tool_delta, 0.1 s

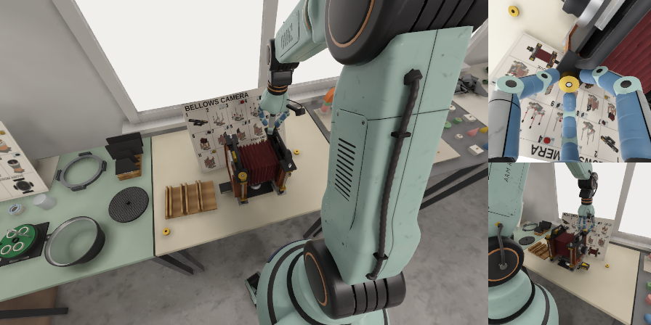R 95 514 508, 0 100 1, -94 0 -33, 30, tips 0 -23 147, 20 11 147, -20 12 147. Base. Camera 771, 0 83 56, 100 0 0

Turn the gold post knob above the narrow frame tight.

R500500500500500499497t500503500i498499500m502499500 B500500500
